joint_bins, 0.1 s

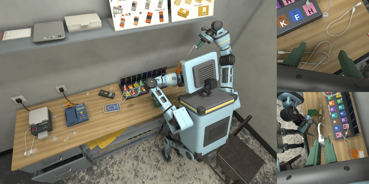R joints 157 25 -75 49 129 -115 -41, 502 -174 1365, 0 52 -86, 100 0 0, 10. L joints 131 17 -89 121 76 -76 68, 421 -51 1006, 38 -32 -87, -64 -77 0, 74. Torso joints 387. Base. Camera -233 761 2036, 54 -30 -78, -40 -91 6

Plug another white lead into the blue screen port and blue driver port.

128 128 128 128 128 128 128 0 127 129 128 127 129 130 121 172 128 128 128 128
